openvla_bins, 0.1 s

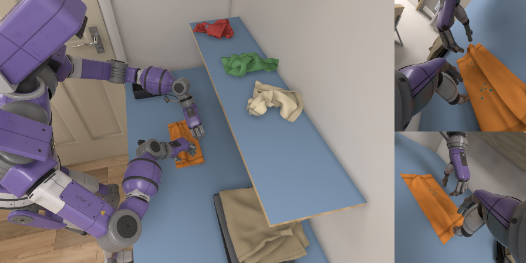R -57 99 1077, 22 55 80, 73 -64 24, 36, tips 15 21 124, 21 72 125, 4 72 125, -13 73 122. L -9 4 1175, 23 59 78, -27 -73 63, 36, tips 15 -21 125, 21 -72 125, 4 -72 125, -13 -73 121. Base. Camera 1700, -3 -65 -76

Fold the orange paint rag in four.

127 125 131 122 119 119 96 128 128 128 128 128 128 128 128 128 128 128 128 128 128 128 128 128 128 96 128 128 128 128 128 128 128 128 128 128 128 128 128 128 128
